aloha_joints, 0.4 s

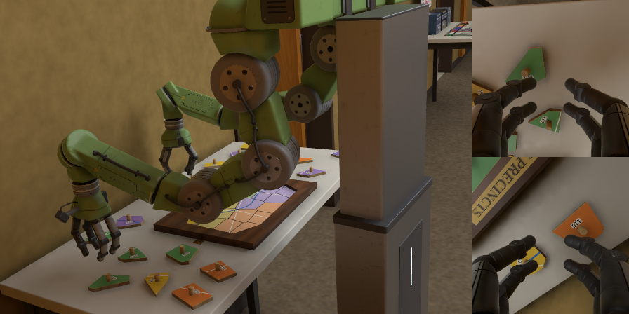R joints -4 32 30 42 133 130 80, 637 -159 70, 1 1 -100, 55 83 1, 36, tips 18 -26 146, 18 26 146, -18 26 146, -18 -26 146. L joints 20 -13 61 67 114 155 -84, 457 329 72, 1 0 -100, 100 3 1, 35, tips 18 26 147, 18 -26 147, -18 -26 147, -18 26 147. Torso joints 705. Base. Camera -516 994 657, 59 -74 -32, -80 -59 -10
[0.343, -0.231, 1.071, 1.174, 1.996, 2.699, -1.462, 0.28, 0.018, 0.026, 0.147, 0.018, -0.026, 0.147, -0.018, -0.026, 0.147, -0.018, 0.026, 0.147, -0.075, 0.562, 0.521, 0.732, 2.318, 2.275, 1.405, 0.28, 0.018, -0.026, 0.146, 0.018, 0.026, 0.146, -0.018, 0.026, 0.146, -0.018, -0.026, 0.146, 0.705, 0.000, 0.000, 0.000]

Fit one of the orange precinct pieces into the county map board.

[0.342, -0.261, 1.095, 1.190, 1.986, 2.710, -1.470, 0.28, 0.018, 0.026, 0.147, 0.018, -0.026, 0.147, -0.018, -0.026, 0.147, -0.018, 0.026, 0.147, -0.071, 0.529, 0.552, 0.752, 2.303, 2.299, 1.386, 0.28, 0.018, -0.026, 0.146, 0.018, 0.026, 0.146, -0.018, 0.026, 0.146, -0.018, -0.026, 0.146, 0.705, 0.013, 0.009, 0.029]
